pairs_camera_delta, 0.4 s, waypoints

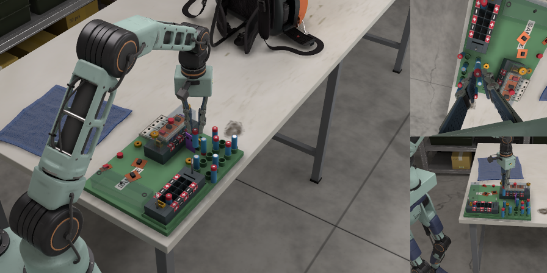R -27 -31 1572, 1 75 67, -100 -4 6, 16. Base. Camera 2066, 0 -75 -66

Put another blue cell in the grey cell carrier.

position x=-38 y=+34 z=-45 rotation rx=-0.7 ry=-12.8 rz=-11.0 grip=-5 | base forward=+0 left=+0 turn_left=+0.0
